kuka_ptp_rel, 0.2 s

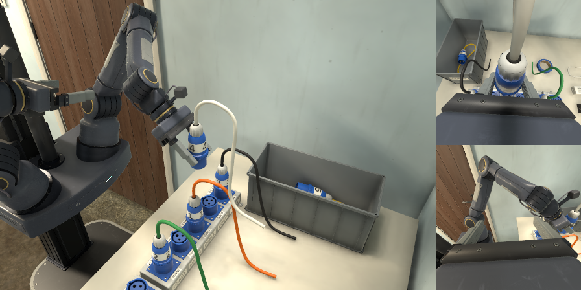R joints -44 -14 -29 102 43 77 99, 307 -74 491, 1 95 -32, 100 0 4, 110. L joints -8 28 34 93 104 -53 69, 581 43 326, 75 -1 -67, -2 -100 0, 54. Torso joints 492. Base. Camera 961 -524 878, -40 69 -61, 87 50 0

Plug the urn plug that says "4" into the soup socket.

L: PTP_REL {A1 5.48, A2 -4.02, A3 -1.41, A4 5.13, A5 -1.16, A6 6.23, A7 -0.21}
L: GRIP(44.0)
